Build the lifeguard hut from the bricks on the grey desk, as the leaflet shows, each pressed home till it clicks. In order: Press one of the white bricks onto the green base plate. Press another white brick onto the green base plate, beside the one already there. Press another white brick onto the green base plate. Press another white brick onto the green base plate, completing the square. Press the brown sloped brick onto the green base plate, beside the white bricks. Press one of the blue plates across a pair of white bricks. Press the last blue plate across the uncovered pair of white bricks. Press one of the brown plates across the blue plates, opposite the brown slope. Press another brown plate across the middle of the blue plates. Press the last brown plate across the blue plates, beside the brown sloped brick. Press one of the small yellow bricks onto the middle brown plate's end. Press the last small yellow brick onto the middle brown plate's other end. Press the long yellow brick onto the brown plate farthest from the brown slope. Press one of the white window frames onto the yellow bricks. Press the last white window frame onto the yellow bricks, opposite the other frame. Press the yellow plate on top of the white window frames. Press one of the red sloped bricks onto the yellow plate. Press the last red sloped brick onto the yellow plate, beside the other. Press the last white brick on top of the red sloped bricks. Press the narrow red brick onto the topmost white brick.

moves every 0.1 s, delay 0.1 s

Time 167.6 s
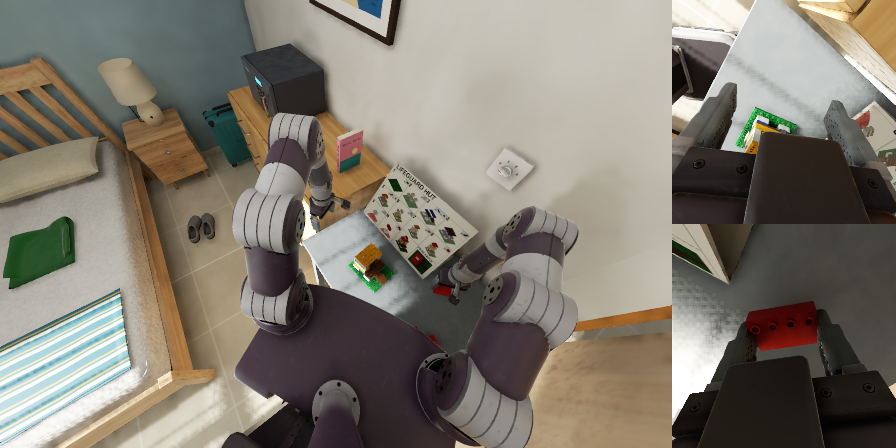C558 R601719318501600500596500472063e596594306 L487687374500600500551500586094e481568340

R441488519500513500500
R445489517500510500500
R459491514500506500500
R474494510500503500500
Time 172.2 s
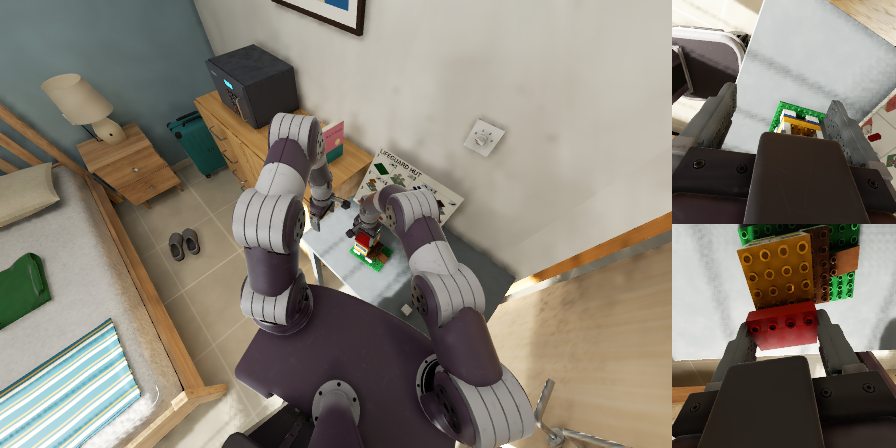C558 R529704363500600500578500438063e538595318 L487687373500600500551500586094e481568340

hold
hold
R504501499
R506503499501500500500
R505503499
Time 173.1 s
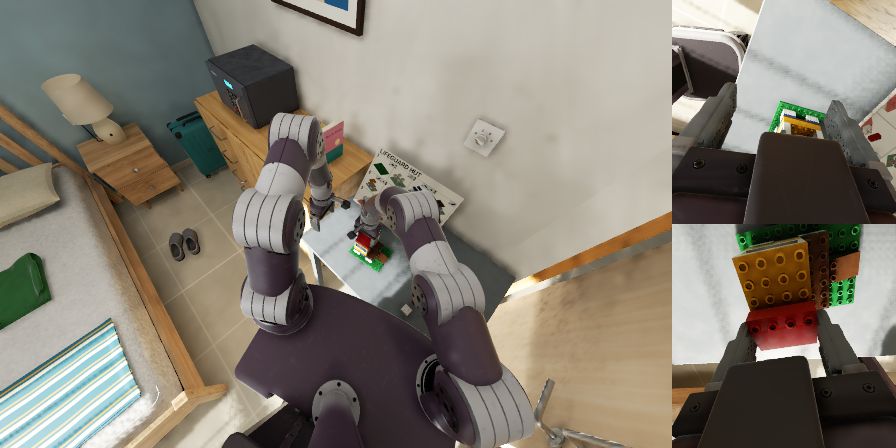C558 R530706363500600501578501437063e539596318 L487687373500600500551500586094e481568340

hold
hold
R500502499
R501503499
R501502499
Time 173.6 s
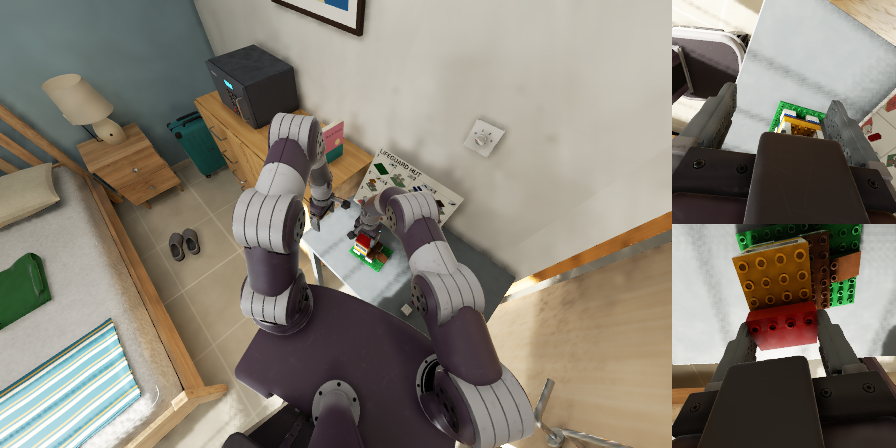C558 R530706364500600501578501437063e539597318 L487687374500600500551500586094e481568340

R501500499500500500511
R501499499
hold
hold
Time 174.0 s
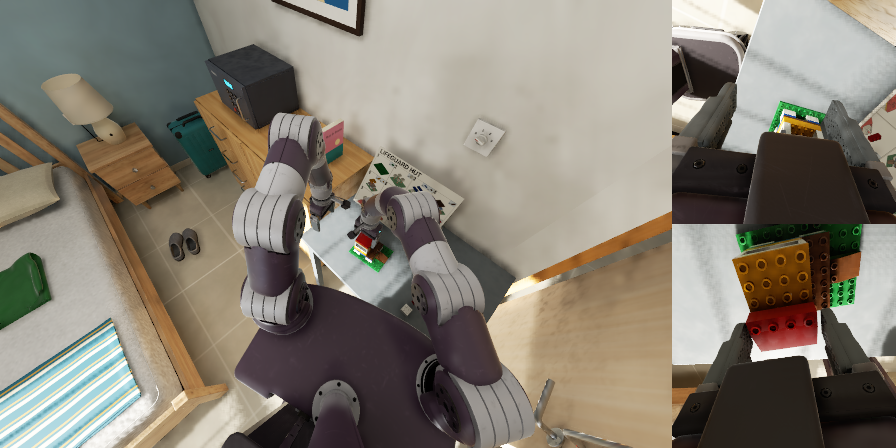C558 R530706364500600501578501437074e539597318 L487687373500600500551500586094e481568340

R500497497
R500488498
R500480499
R498482497500501500500
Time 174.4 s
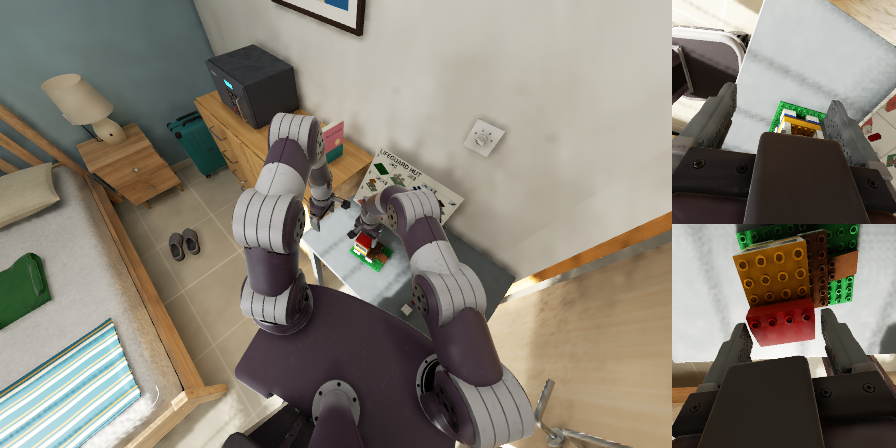C558 R530703364500600501578501437074e539595318 L487687373500600500551500586094e481568340

R496490493499501500460
R495496491499501500460
R495499492499501500460
R497501495499500500486
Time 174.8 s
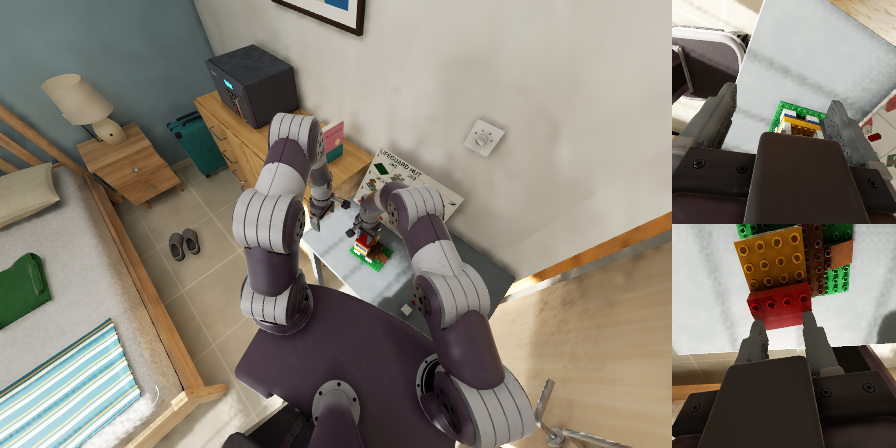C558 R528700361500600501577500436034e538590317 L487687373500600500551500586094e481568340

hold
R501505499
R501509499
R500512498
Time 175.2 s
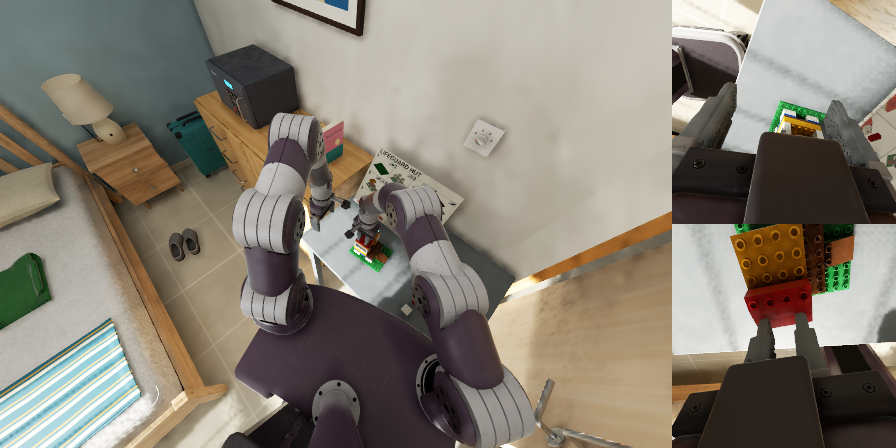C558 R528702361500600499577500437024e538591317 L487687373500600500551500586094e481568340

R500511498
R500512498
R500515498
R500517498
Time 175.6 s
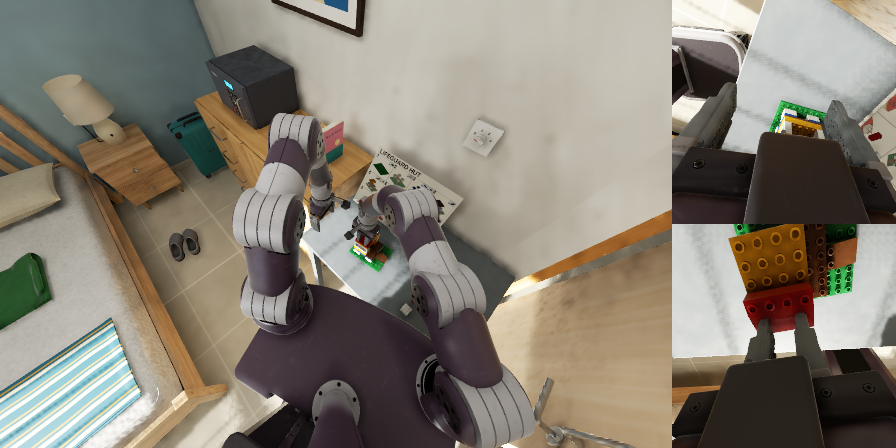C558 R528703362501600501577500437024e537594319 L487687374500600500551500586094e481568341

R500517497499500501500
hold
hold
R500500498
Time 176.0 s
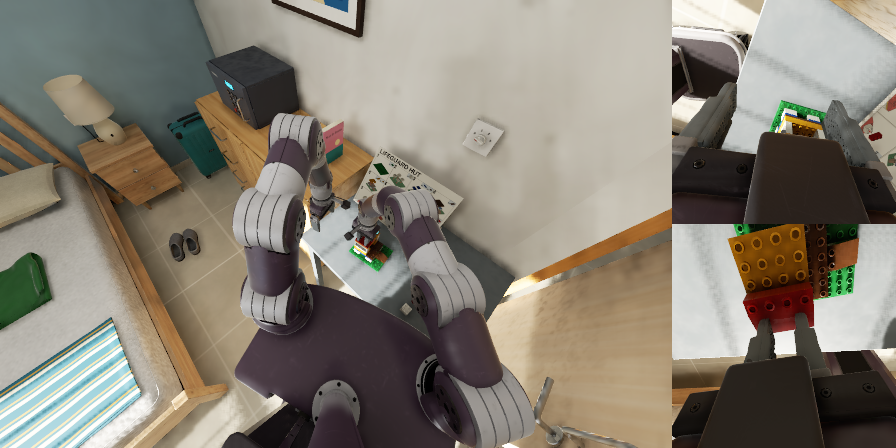C558 R528704363501600502577501436024e537594319 L487687374500600500551500586094e481568342

R500487498
R500484499
hold
hold
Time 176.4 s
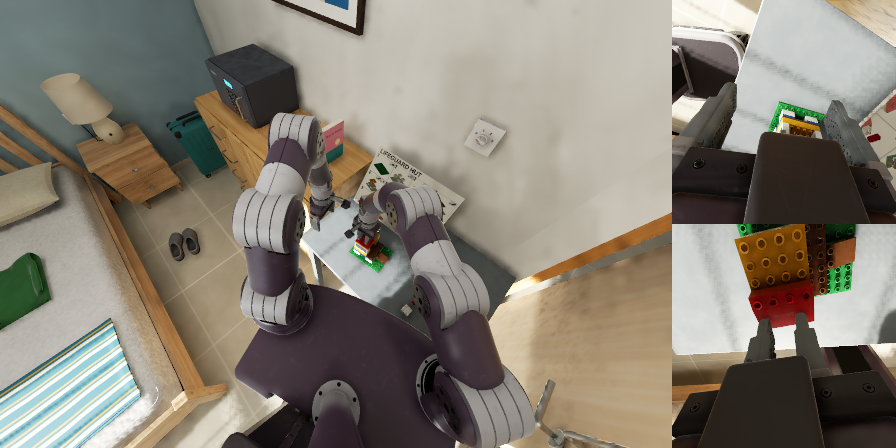C558 R528700360500600500577500437024e537590316 L487687373500600500551500586094e481568339

hold
R506493495 L499499500
R513488489500501500540 L498499501
R527492477500503500540
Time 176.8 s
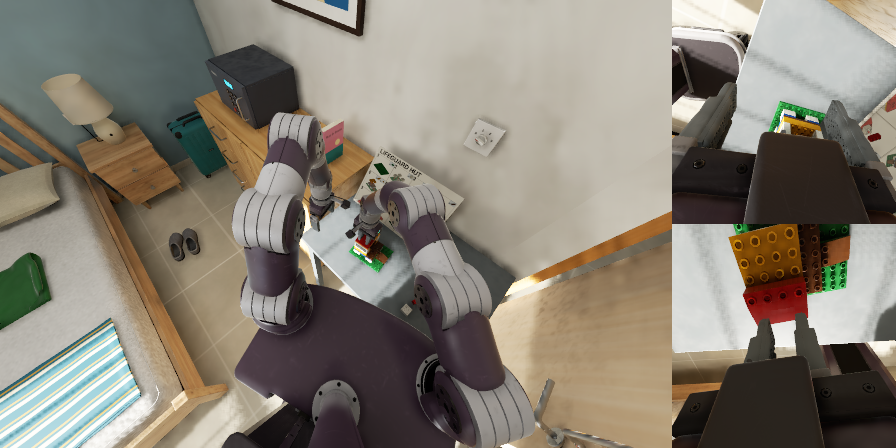C558 R529698359500600500577500437025e538589316 L487687374500600500551500586094e481568340

R541500464500504500540
R549507457500505500523
R551511456500505500500
R551515457499506500500
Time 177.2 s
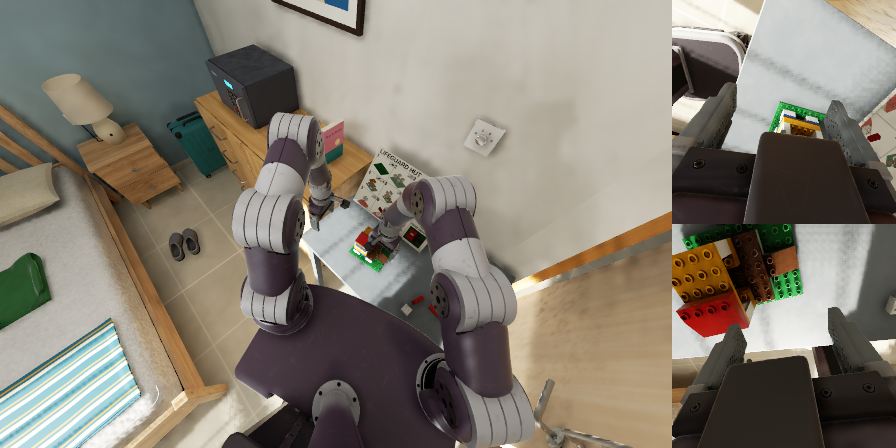C558 R546699345499600501573501432088e547580314 L487687374500600500551500586094e481568340

R550516457499507499500
R550517457500507499500
R550518456500507499500
R549519457500507500500
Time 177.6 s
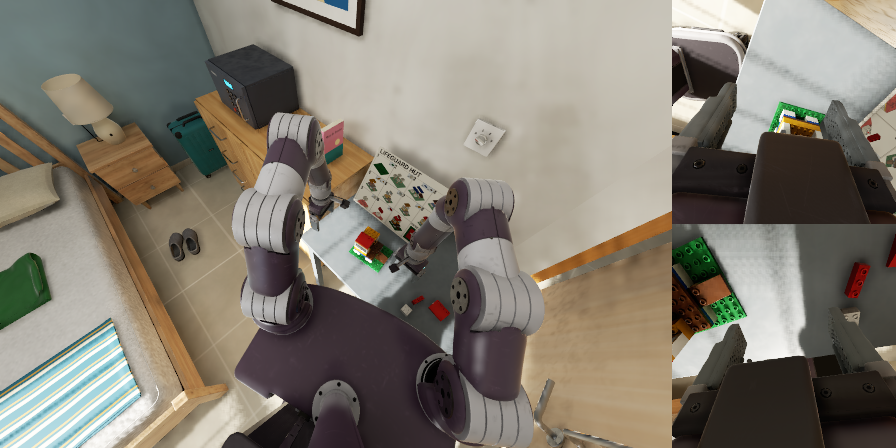C558 R567706328500600501566501425088e563581313 L487687374500600500551500586094e481568340

R549520457500506500500
R549520459500506500500
R549520461500505500500
R543519464500504499500
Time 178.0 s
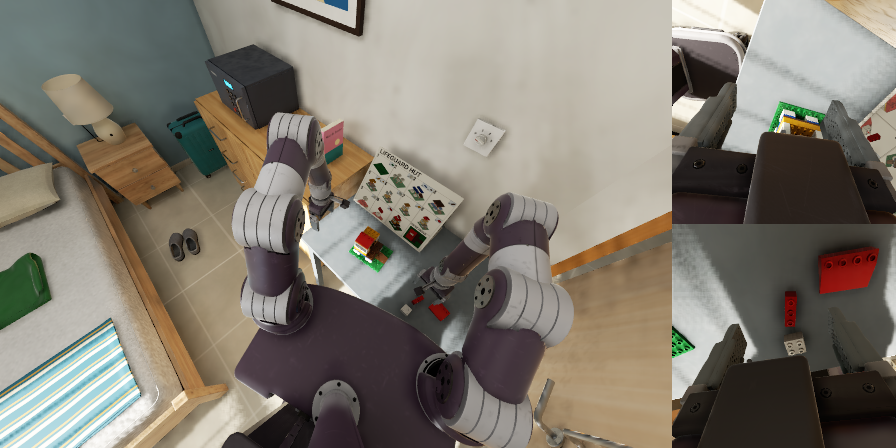C558 R587715310499600501559501420088e583588309 L486687374500600500551500586094e480568340

R535517468500503499500
R525513478500502499500
R515509487
R507505494499501499500
